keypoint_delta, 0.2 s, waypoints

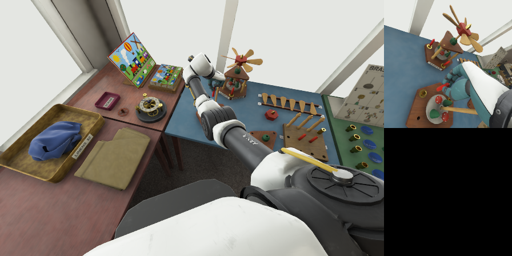R 123 569 641, 5 100 -4, 81 -2 59, 3, tips 15 37 124, 23 56 125, 6 55 124, -10 43 56, -22 42 50. Base. Camera 732, 0 84 55, 100 0 0

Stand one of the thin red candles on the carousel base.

R485535497500500514491500510t502518493i498491497m500492495r500499500l500500500 B500500500
